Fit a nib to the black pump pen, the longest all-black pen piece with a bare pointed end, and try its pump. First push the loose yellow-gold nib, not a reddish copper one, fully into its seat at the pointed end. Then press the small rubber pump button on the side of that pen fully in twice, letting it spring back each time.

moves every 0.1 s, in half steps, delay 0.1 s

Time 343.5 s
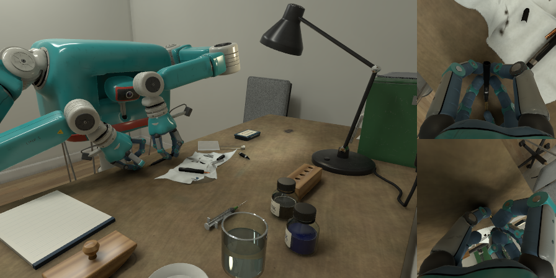C518 R451576426543578546554437556006t500500623i519500591m500520591r481500591e364554373 L474571436524597505591480463015t500514622i514500622m500486622r486500622e515504478

L496498499i492500495r505500498
L496498499500500503500
L496498499498500503500
L497498500499500502500
hold
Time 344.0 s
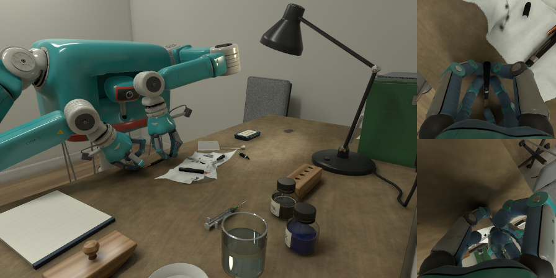C518 R451576426543578546554437556006t500500623i519500591m500520591r481500591e364554373 L473571435521598504591482463015t500515622i513500621m500486622r486500622e516505478

hold
hold
hold
Li493500497r506500497
L499498502
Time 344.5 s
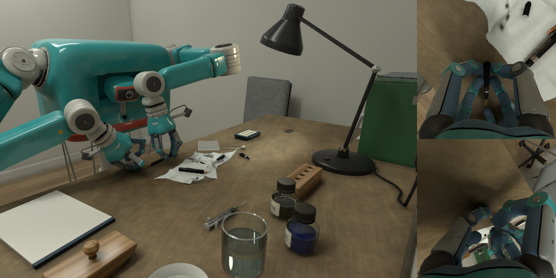C518 R451576426543578546554437556006t500500623i519500591m500520591r481500591e364554373 L473571435521598504591482463015t500515622i513500621m500486622r486500622e516505478

hold
L498498503
hold
hold
hold
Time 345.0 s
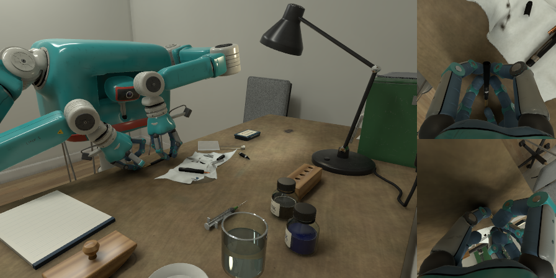C518 R451576426543578546554437556006t500500623i519500591m500520591r481500591e364554373 L473571436521598504591482463015t500514622i513500621m500486622r486500622e516505478

hold
hold
hold
hold
hold
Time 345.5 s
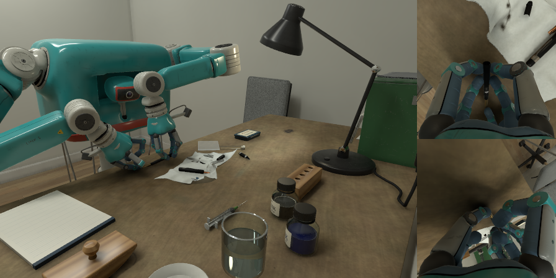C518 R451576426543578546554437556006t500500623i519500591m500520591r481500591e364554373 L473571436521598504591482463015t500514622i513500621m500486622r486500622e516505478

hold
L497498500
Li493500497m499507497r506500498
L496498499
hold
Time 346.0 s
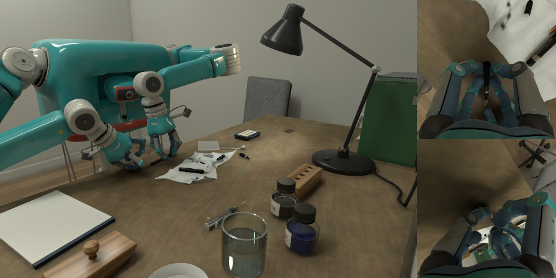C518 R451576426543578546554437556006t500500623i519500591m500520591r481500591e364554373 L472571435521598504591482463015t500514622i513500621m500486622r486500622e516505478

hold
hold
hold
hold
L499498504500496500500
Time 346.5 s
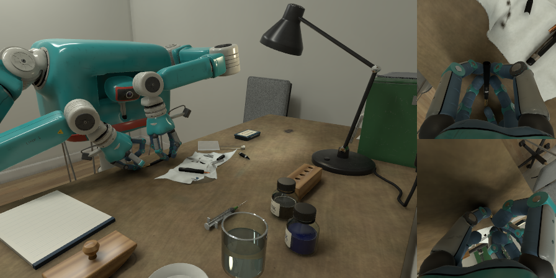C518 R451576426543578546554437556006t500500623i519500591m500520591r481500591e364554373 L472571435521598504591482463015t500514622i513500621m500486622r486500622e515505478

L497498508500494500500
L495498509500492500500
L495496509500490500500
L495496509500488500500
L494498511500486500500
